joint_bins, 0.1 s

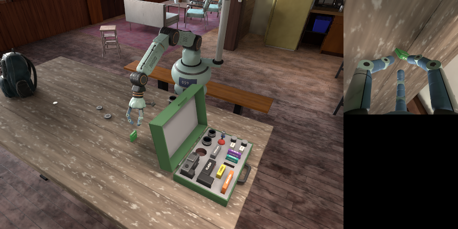R joints 16 55 59 14 38 -12, 708 -180 98, 38 1 -93, 90 -22 37, 33, tips 0 -24 146, 21 12 147, -21 12 146. Torso joints 275. Base. Camera 1642 256 921, -78 -19 -60, -25 97 1

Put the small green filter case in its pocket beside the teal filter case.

128 129 127 128 128 128 58 128 128 128 128 128 128 128 128 128 128 128 128 128
